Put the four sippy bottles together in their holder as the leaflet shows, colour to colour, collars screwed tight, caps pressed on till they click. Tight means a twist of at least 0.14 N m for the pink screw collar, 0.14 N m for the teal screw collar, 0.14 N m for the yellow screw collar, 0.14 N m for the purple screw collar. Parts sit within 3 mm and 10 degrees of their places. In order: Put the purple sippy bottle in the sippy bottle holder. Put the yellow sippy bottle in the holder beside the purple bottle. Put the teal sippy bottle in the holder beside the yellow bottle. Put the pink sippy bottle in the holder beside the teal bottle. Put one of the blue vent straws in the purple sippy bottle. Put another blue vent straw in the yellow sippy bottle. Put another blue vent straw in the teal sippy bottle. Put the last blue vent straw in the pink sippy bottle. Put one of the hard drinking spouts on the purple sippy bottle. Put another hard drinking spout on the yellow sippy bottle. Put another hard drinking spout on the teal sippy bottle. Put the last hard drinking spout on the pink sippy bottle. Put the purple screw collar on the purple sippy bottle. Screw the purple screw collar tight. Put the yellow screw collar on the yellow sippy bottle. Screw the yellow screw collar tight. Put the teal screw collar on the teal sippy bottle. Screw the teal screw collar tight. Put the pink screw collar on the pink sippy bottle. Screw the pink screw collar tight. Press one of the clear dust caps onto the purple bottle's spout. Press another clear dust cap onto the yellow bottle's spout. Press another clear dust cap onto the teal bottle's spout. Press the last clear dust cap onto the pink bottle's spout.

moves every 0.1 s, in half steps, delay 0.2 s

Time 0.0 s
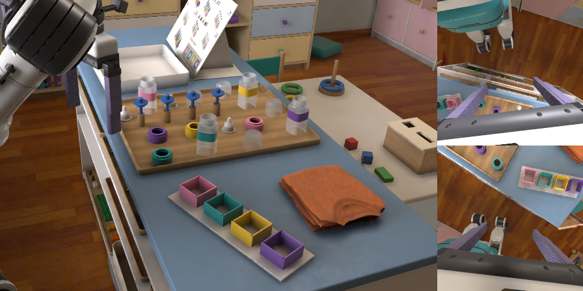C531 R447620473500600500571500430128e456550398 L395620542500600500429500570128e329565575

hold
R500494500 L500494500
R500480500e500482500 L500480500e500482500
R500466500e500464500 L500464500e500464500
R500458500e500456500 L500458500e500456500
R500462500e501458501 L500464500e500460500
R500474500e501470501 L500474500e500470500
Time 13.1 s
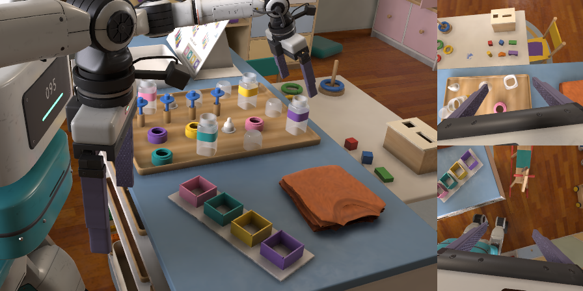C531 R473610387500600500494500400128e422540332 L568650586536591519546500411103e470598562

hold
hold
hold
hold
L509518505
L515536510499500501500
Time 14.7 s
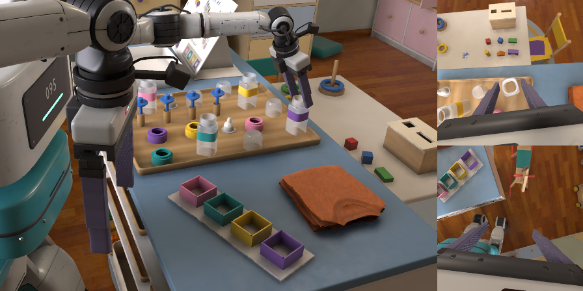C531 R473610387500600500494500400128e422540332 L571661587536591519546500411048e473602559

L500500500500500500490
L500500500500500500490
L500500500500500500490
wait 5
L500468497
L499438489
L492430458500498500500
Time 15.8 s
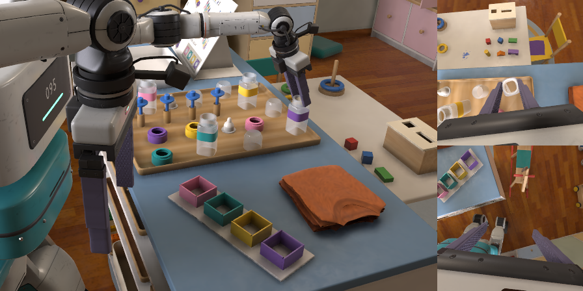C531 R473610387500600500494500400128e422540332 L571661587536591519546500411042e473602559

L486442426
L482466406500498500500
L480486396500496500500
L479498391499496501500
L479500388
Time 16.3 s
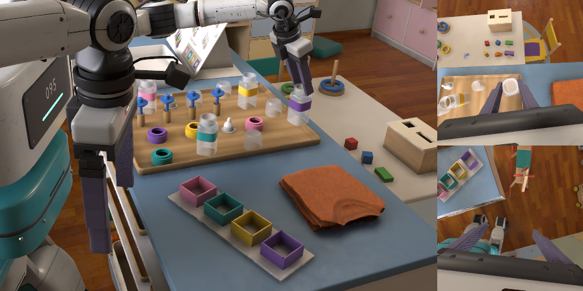C531 R473610387500600500494500400128e422540332 L568646573536591520547500412042e470597562

L479502388499498501500
L479502391
L479502391499496501500
L478502389
L479500391499498501500
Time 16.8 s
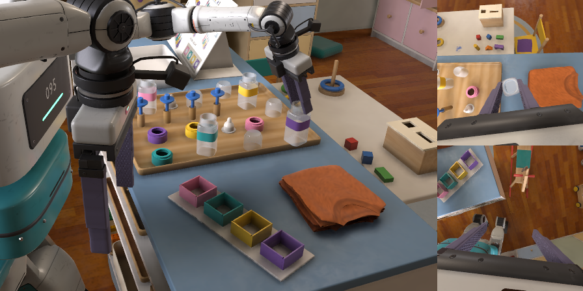C531 R473610387500600500494500400128e422540332 L563646544536591521550500413042e471598561

L481500392499498501500
L481500392500498500500
L479500391500498500500
L479500391499496501500
L481500392
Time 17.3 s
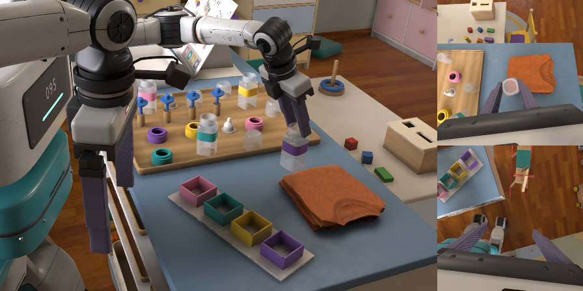C531 R473610387500600500494500400128e422540332 L557646514535591521552500415042e480599550

L479500394500498500500
L478500392500498500500
L479502391500498500500e528492420
L481504392500498500500e525474418
L481506392499498499500e519476418
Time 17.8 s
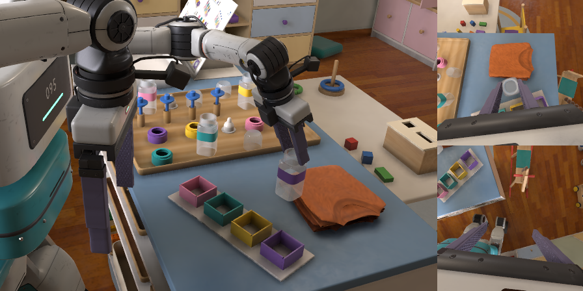C531 R473610387500600500494500400128e422540332 L551646485534591522555500416042e490600532

L481510395497498500500
L482512409
L484514427500498500500
L492508458
L498502485
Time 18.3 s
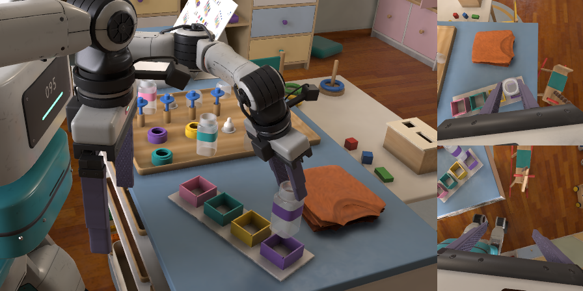C531 R473610387500600500494500400128e422540332 L546648456533592523557500418042e494596509

hold
hold
L503514508500502500500
L505528515
L504536514
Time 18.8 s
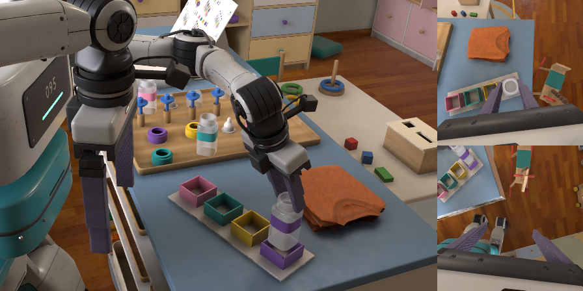C531 R473610387500600500494500400128e422540332 L545649451533591523557500418042e494597504

L500538506
L499536499
L499528499
L500516500
L500504500
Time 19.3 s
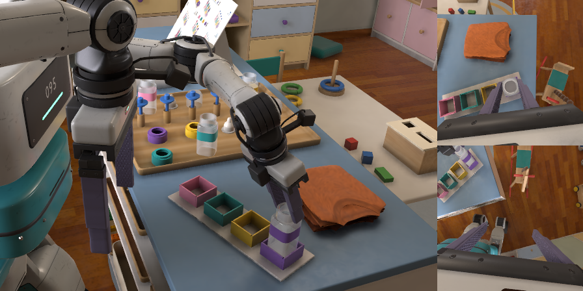C531 R473610387500600500494500400128e422540332 L546659453533591523556500417042e494602507

hold
hold
hold
L500500500500500500516
hold
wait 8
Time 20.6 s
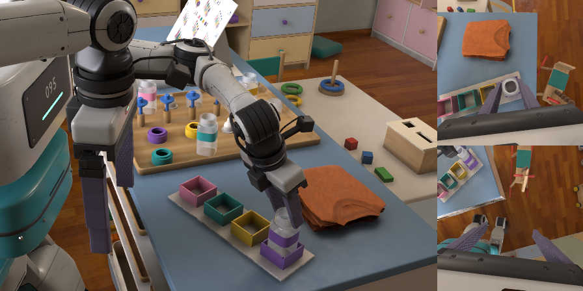C531 R473610387500600500494500400128e422540332 L546660453533591523556500417056e494602507

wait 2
L499470510
L499446526
L496452558
L493474593
L491488610500498500500
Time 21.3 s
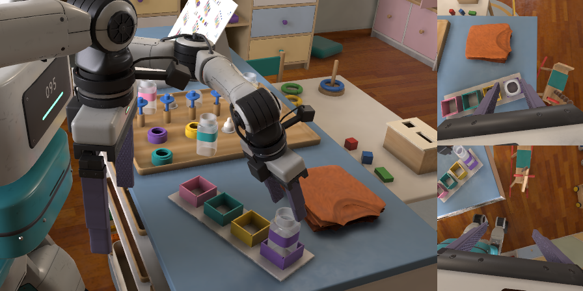C531 R473610387500600500494500400128e422540332 L546654456534591523556500417058e494599509

L491496612
L490502611
L491502612
L491502612501498501500
L490500611
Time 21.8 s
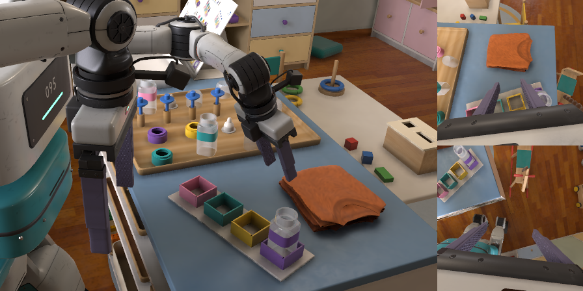C531 R473610387500600500494500400128e422540332 L543651484534591523557499418058e488599535

L490500611
L490502611500498500500
L491502612
L492500611
L491500610501498501500
